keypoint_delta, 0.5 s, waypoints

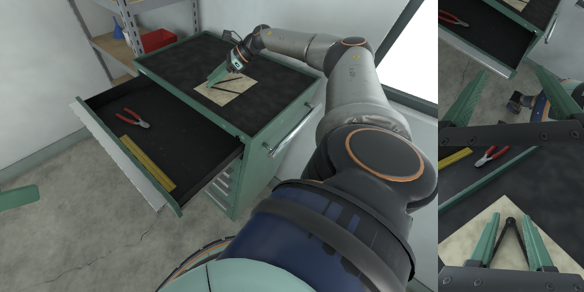R -33 401 623, -74 68 1, 2 1 100, 36. L -241 194 84, 38 65 66, 92 -34 -20, 80. Camera 535, 0 79 61, 100 0 0

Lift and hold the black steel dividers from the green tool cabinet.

R494515501
